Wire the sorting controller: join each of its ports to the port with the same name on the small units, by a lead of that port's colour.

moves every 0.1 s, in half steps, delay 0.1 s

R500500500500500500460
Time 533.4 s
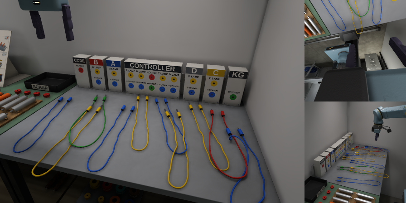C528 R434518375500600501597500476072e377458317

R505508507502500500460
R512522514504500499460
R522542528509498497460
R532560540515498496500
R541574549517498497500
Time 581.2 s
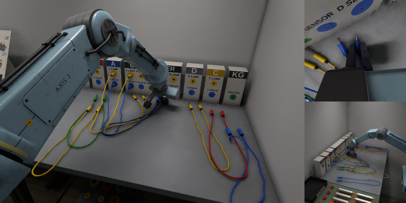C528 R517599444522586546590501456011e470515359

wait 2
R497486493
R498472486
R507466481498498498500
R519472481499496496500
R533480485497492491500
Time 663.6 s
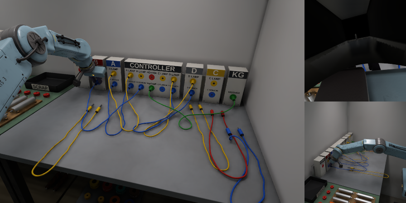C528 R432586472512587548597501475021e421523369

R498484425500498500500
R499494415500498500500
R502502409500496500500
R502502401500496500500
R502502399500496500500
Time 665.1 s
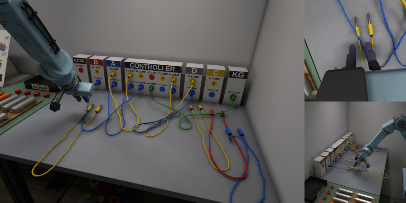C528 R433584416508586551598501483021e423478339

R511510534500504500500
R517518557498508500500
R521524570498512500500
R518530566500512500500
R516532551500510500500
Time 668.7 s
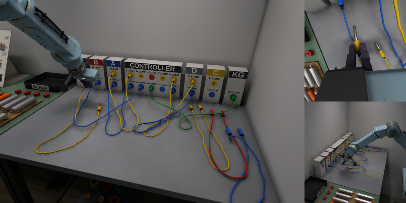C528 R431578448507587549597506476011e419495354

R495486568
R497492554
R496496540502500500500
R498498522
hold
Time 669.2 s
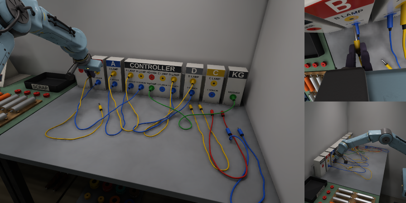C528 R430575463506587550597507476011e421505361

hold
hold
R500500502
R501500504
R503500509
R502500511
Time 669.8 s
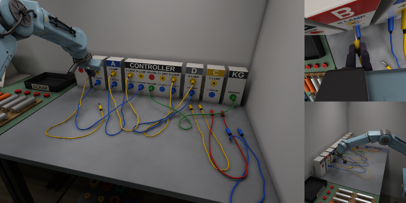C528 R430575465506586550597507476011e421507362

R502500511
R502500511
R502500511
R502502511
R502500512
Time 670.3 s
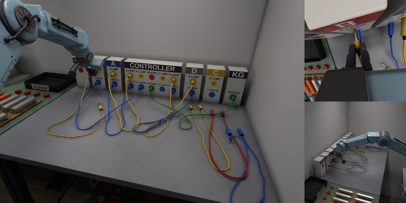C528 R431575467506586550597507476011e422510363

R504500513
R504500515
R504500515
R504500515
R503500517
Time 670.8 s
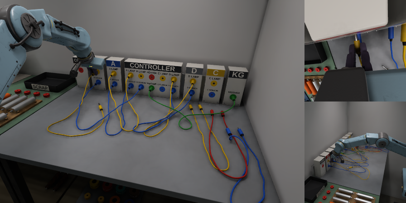C528 R431575470506587550597508476011e423514365

R503500519
R505500521
R505500521
R505500521
R505500521
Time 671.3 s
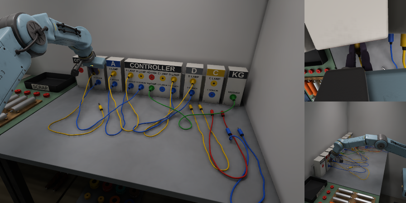C528 R432575472506587549597507476011e424518367

R505500521
R506498523
R500502500502500500500
R499502496
hold
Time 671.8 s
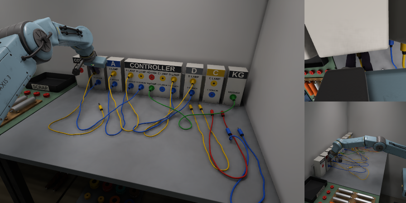C528 R432575474505587549597508476011e425521368

hold
hold
hold
R500500500500500500500
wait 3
R500500500500500500510
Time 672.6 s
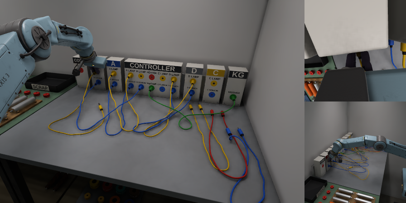C528 R432575474505587550597508476011e425521368

hold
hold
hold
R500498498
R498484489
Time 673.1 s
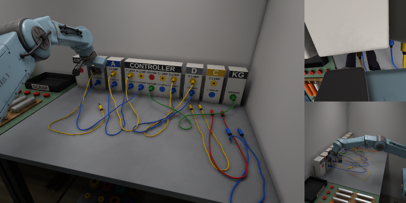C528 R432575474505587550597508476021e425521368

R497472481
R499466471
R504474464500498500500
R507484467500492498500
R509498469500484498500
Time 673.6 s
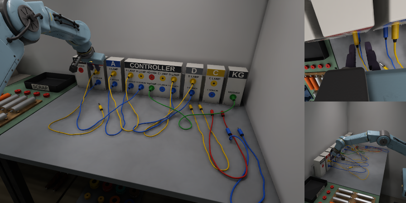C528 R433569467505586550597508477021e424509363

R515514456500478498500
R523520435500474498500
R527522421500470498500
R529526418501468496500
R530526416501468496500
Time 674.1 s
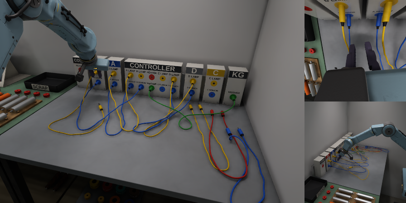C528 R438573452495586551600505501021e433494355

R526526413500468498500
R528526413500468498500
R528526415498468498500
R527526421498470498500
R526522429500472498500
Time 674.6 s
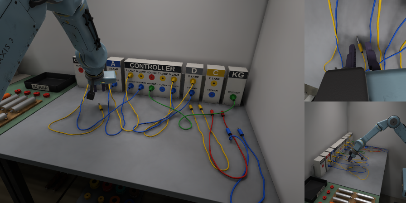C528 R447581427482586548594501533021e459484341

R519516446500478498500
R512512463500486500500
R505506485500494500500
hold
R500500500
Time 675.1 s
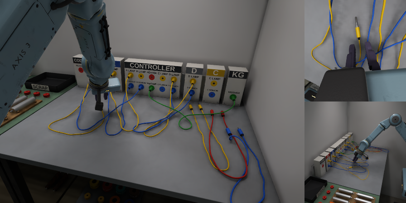C528 R450583418478586546590500544021e468484336

hold
R500502502
R497514508
R494528515500502500500
R490544523498504500500
R488552526498504500500
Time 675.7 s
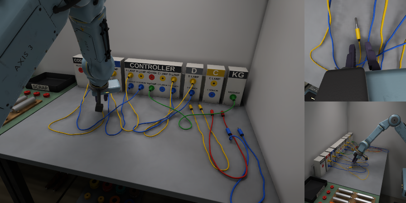C528 R449586420478586546590500543021e468486339

R488544524
R493532517500502500500
R494524513
R494522509
R497512506
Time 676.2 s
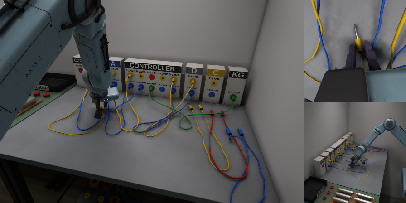C528 R447597426479586546591501541021e466494347

hold
hold
R500500500500500500490
R500500500500500500479
hold
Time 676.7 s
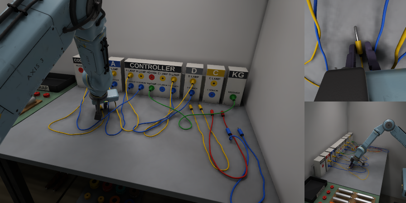C528 R446599426479586546591500541021e466495348

hold
hold
hold
hold
hold
R503484492
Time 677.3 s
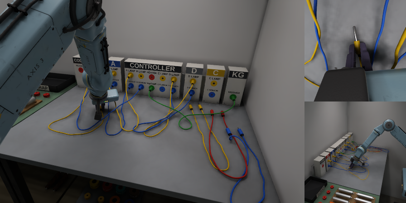C528 R446599426479586546591500541011e466495348

R509464481
R515438468
R518426462
R523430471
R526442488500504500500
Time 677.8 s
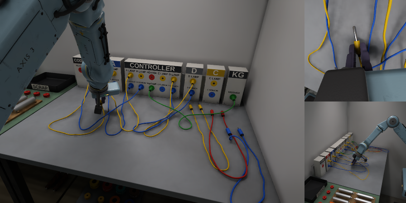C528 R449587421479586546591500541011e467486339

R529460507500512500500
R531472521500522500500
R543474537500530500500
R555472549500534500500
R558474554500534500500
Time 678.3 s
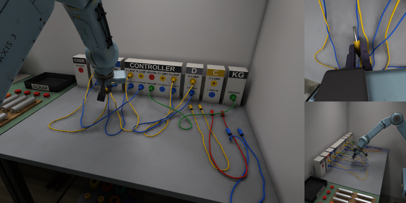C528 R458576423486586549596500527011e463480335

R560474556500534500500
R558472556500536500500
R558474554500536500500
R551480549500534498500
R544486541500530498500
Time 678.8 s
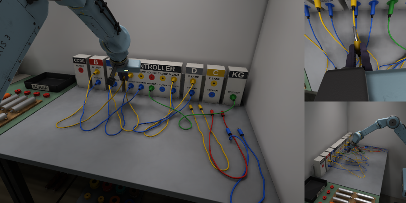C528 R475568440503586550600502491011e453487346

R533494534500522498500
R528506527500514500500
R526524528
R524536528
R519540523
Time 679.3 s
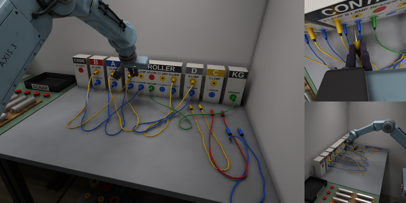C528 R483568448511587549597501476011e452494352

R512532516
R505518509
R502506502
hold
hold
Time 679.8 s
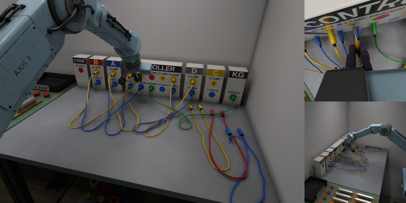C528 R486575452511586549597501476011e455500356

hold
R500500502
R501500506498500500500
R503500509
R502500511
R502500511
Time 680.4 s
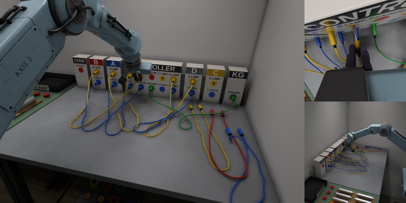C528 R486575453511587548597501476011e455502357

R502500512
R504500513
R504500511
R504502511
R504500513
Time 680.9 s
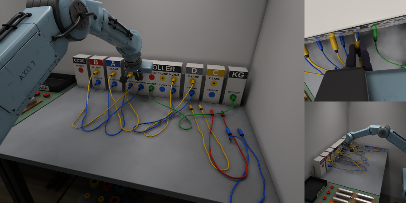C528 R487575456511587548597501476011e455505358

R504500513
R504500515
R506500515
R505500517
R505500517
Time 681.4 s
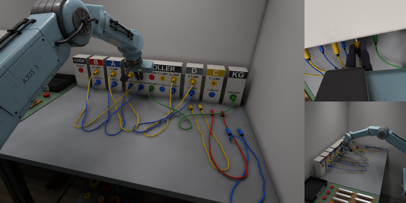C528 R487575458511587548597501476011e456509360

R505500517
R505500517
R505500517
R507500521
R502502502500500500500
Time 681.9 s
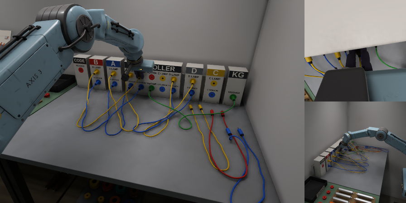C528 R488575460510588547597501476011e456512362

R500502500502500498500
hold
hold
hold
hold
R500500500500500500510
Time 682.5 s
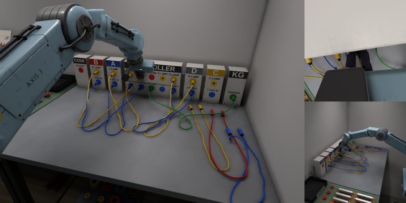C528 R488575461511587547597501476011e456512362

R500500500502500500500
hold
R502498498
hold
R499486492
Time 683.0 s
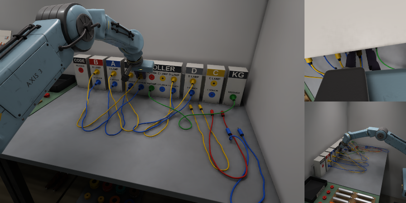C528 R488576461511587548597501476021e456511361

R499472484
R506462473
R522466463
R546482455
R569498448500498500500
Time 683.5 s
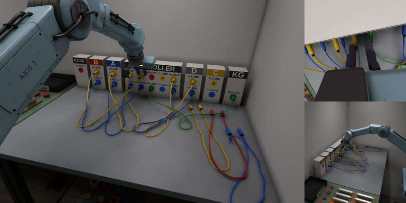C528 R491568454511587548597501476021e459501355

R584508445
R588508443
R588506443502498500500
R586508441
R586508443500498500500
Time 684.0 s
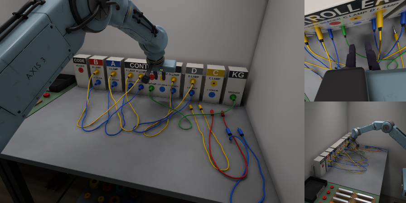C528 R511570441510586549597501477021e471498348

R586508445
R588508443500498500500
R586508443
R586508443
R588510443502498500500
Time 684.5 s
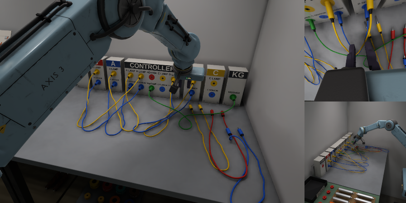C528 R535572426510586550598501479021e487499338

R586508445
R584510447
R570524465500498500500
R557540487
R534544503
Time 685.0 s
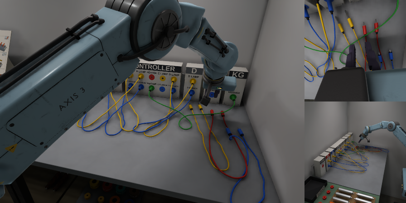C528 R558575412509586551598501481021e501506330

R514534512
R504520511
hold
hold
hold
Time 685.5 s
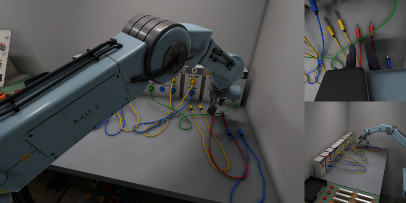C528 R563583414509586551598501481021e505515332

R500516510
R503532521
R505548529
R505550529
R503544519
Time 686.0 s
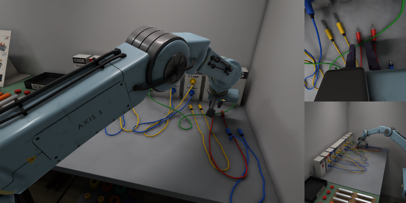C528 R564590418509586550598501481021e506525336

R501532506
R502522502
R501522506
R501514508
R502504502
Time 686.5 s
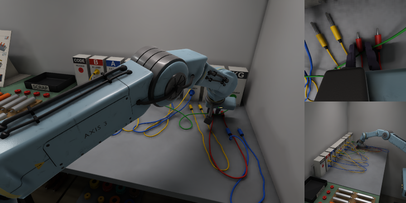C528 R564598421509586551598501481021e506530338

hold
R500502500500500500479
hold
hold
hold
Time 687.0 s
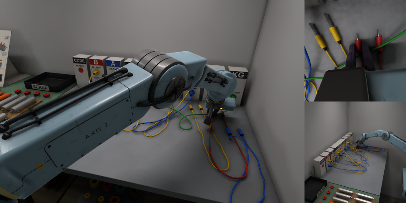C528 R564598421509586551598501481012e506531338

hold
hold
hold
hold
R497488491
R491478480
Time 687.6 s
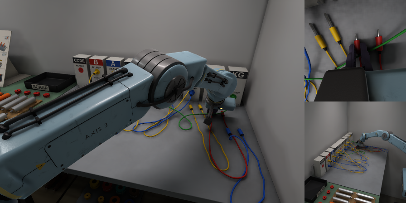C528 R564598421509586551598501481011e506531338

R479476464
R470484457
R474472457
R486452461
R488430460
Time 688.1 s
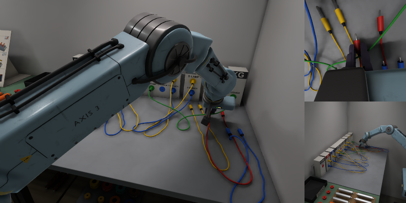C528 R559591411509586551598501481011e506514331

R487420457
R478428470
R466446495
R450470524498502502500
R438482543496502499500
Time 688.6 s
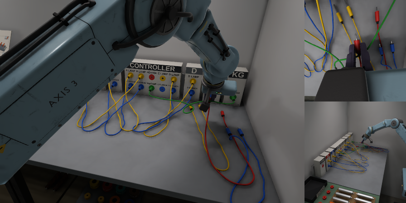C528 R552574405509586551598501481011e500497323

R433490554496502499500
R432492556
R432492556498502500500
R432492556498502500500
R432492556498502500500
